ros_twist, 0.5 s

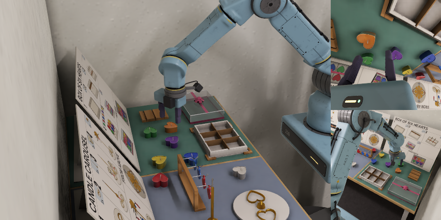R 587 -48 68, -1 0 -100, -59 81 0, 56. Camera 878 1160 745, -18 -87 -46, -97 23 -4

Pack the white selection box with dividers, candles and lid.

twist: {linear: {x: 0.107, y: -0.030, z: -0.035}, angular: {x: 0.00, y: 0.00, z: 0.33}}
gripper: {position: 0.056}
